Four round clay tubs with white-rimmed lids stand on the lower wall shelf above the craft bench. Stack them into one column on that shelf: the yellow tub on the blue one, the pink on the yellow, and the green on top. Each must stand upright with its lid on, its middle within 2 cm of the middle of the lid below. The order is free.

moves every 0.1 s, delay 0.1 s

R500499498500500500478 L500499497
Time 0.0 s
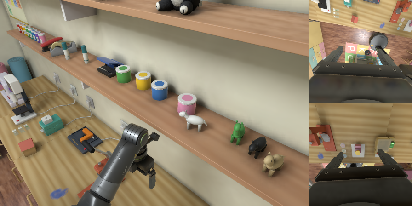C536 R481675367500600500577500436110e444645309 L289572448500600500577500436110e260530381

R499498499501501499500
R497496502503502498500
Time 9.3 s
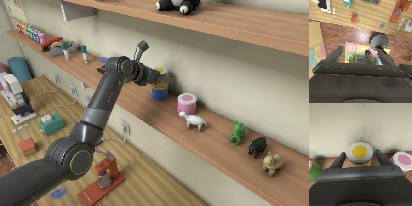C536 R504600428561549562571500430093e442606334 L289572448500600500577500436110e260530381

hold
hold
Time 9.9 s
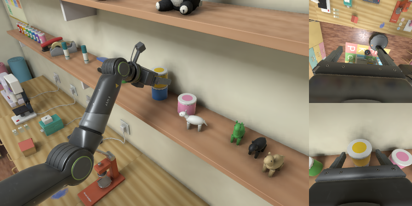C536 R500600423562548561570500429093e441613332 L289572448500600500577500436110e260530381

R481501470499511501500
R484502468499516502487
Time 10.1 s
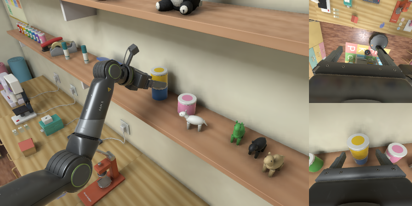C536 R495600415568549554562501422093e438618332 L289572448500600500577500436110e260530381

R489503467499518502500
R496506465499518502500
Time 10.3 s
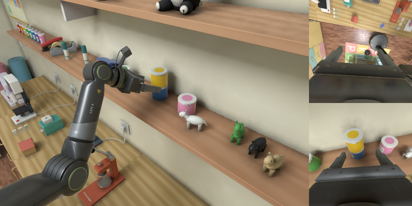C536 R493601410572550547554501416093e435622333 L289572448500600500577500436110e260530381

R507509467499518502500
R517512470499519502500
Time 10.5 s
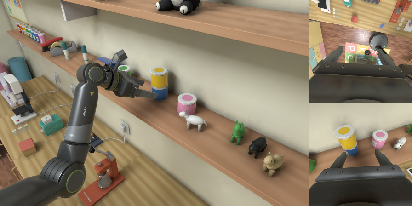C536 R493602404577552537542501409080e434624332 L288572448500600500577500436110e260530381

R524513477499519502500
R527512485499517501500
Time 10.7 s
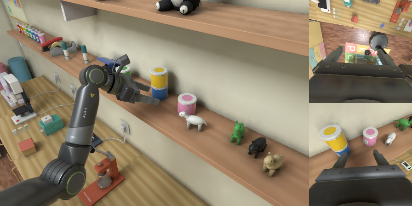C536 R498606399581553525529501404080e435624332 L289572448500600500577500436110e260530381

R523509492499514501500
R516506496499510501500
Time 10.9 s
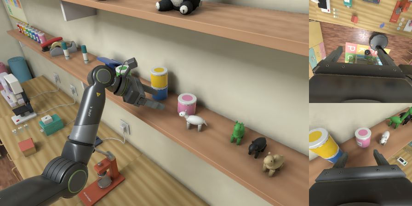C536 R504608397583554515518500402080e437620332 L289572448500600500577500436110e260530381

R508502498500505501500
R502500498500502500500
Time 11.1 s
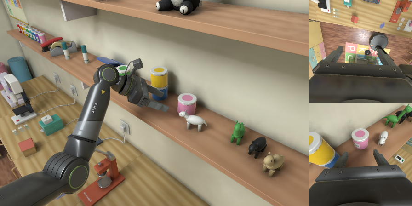C536 R506609397583555511514500401080e437618333 L289572448500600500577500436110e260530381

hold
hold
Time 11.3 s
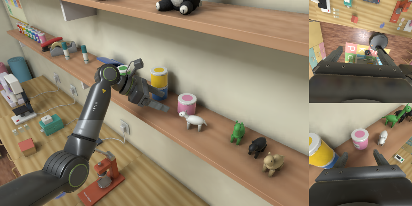C536 R506609397583554511513500401080e437618333 L289572448500600500577500436110e260530381

R507501498
R515504499
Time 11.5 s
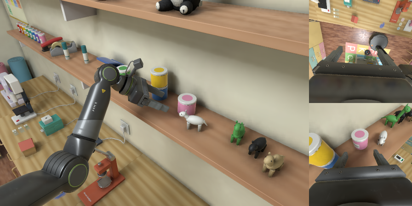C536 R507609397583554511513500401080e438617333 L289572448500600500577500436110e260530381

R525506501
R532509502
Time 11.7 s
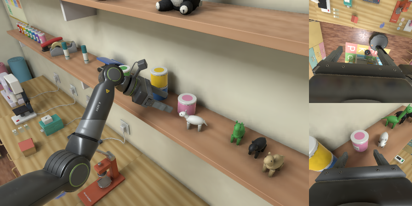C536 R512610398583554511513500401080e440615332 L289572448500600500577500436110e260530381

R533508501
R529507501501499501500
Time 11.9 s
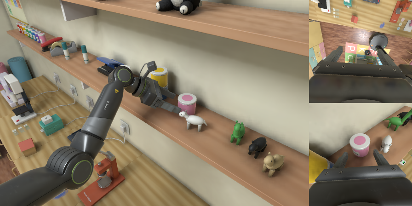C536 R520613399583554510513500401080e443611332 L289572448500600500577500436110e260530381

R520504501
R512503500500499500480
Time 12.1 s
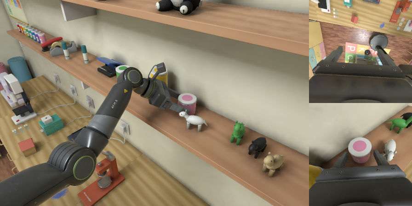C536 R525614399583555511513500401080e445606332 L289572448500600500577500436110e260530381

R509502499
R507501499
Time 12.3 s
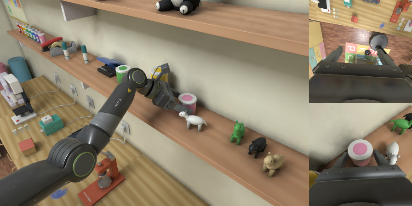C536 R527615400583555511514500401080e445603332 L289572448500600500577500436110e260530381

R504501498501500500500
hold
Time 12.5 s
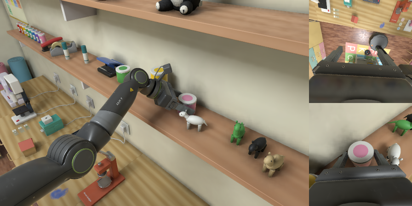C536 R528615400583555512514500401067e445602332 L289572448500600500577500436110e260530381

hold
R499499496
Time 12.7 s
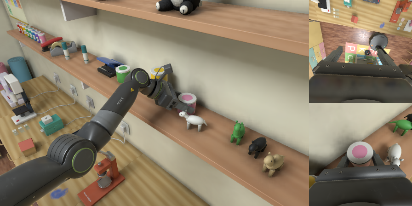C536 R529615400583555512514500401063e445602332 L289572448500600500577500436110e260530381

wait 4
R498499496
hold
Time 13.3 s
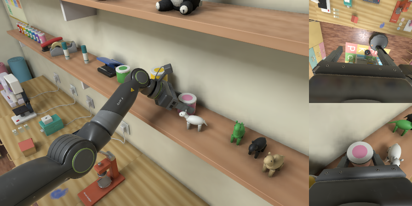C536 R529615400583555512514500401063e445602332 L289572448500600500577500436110e260530381

R498499496
hold
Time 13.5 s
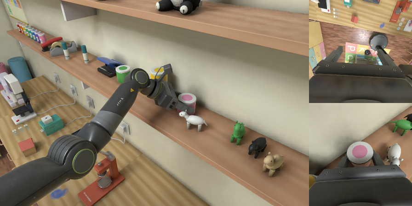C536 R528615400583555512514500401063e445603332 L289572448500600500577500436110e260530381

hold
R497493496
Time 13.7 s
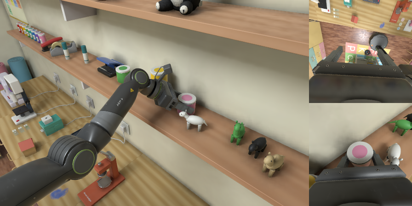C536 R528615400583555512514500401063e445603332 L289572448500600500577500436110e260530381

R495485496
R492473498500496499500
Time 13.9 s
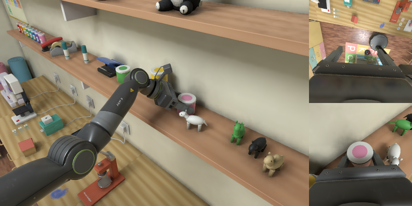C536 R528613400583555512514500401063e445602332 L289572448500600500577500436110e260530381

R489464500500491499500
R486458503500486500500
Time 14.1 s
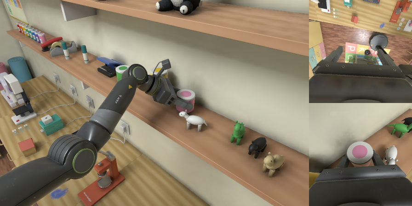C536 R526607401583554515518500402063e446603332 L289572448500600500577500436110e260530381

R485454507500483500500
R483454512500481500500
